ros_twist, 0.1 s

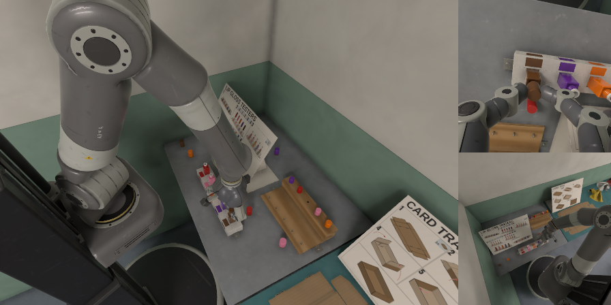R 340 -163 107, 2 6 -100, 23 97 6, 13, tips 0 -20 175, 30 108 170, 0 17 177, -30 108 170. Base. Camera 47 -483 831, 47 51 -72, 71 -70 -3

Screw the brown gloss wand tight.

twist: {linear: {x: 0.000, y: 0.000, z: -0.016}, angular: {x: 0.00, y: 0.00, z: 0.00}}
gripper: {position: 0.000}
thumb: {thumb_x: 0.000, thumb_y: 0.000, thumb_z: 0.000}
index: {index_x: 0.000, index_y: -0.021, index_z: 0.011}
middle: {middle_x: 0.000, middle_y: 0.000, middle_z: 0.000}
ring: {ring_x: 0.000, ring_y: -0.026, ring_z: 0.016}
cmd_vel: {linear: {x: 0.000, y: 0.000}, angular: {z: 0.00}}
